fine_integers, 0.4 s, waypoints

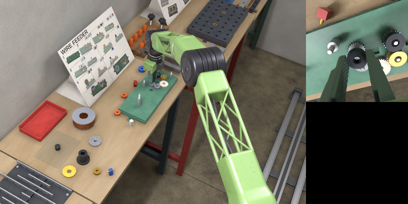R 1092 -252 59, 0 0 -100, 44 -90 0, 29. Base. Camera -18 574 1352, 55 -42 -72, -53 -85 9
109180,-25229,5933,30585,7144,-39,2856,0,0,0

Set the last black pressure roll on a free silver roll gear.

109143,-25110,5709,30587,7141,-39,1869,-4,6,1
